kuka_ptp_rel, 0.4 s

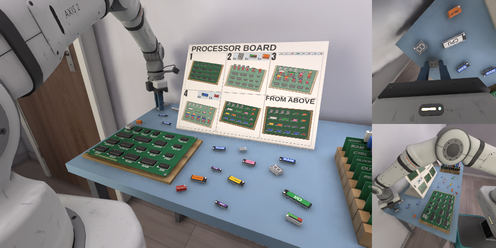R joints -5 65 58 1 57 54, 765 69 18, 0 1 -100, -76 -65 -1, 24. Torso joints 485. Base. Camera -12 -221 324, 88 20 -44, 19 -98 -6

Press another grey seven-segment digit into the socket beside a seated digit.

PTP_REL {A1 -0.14, A2 -3.12, A3 3.61, A4 0.00, A5 -0.49, A6 2.14}
GRIP(0.1)
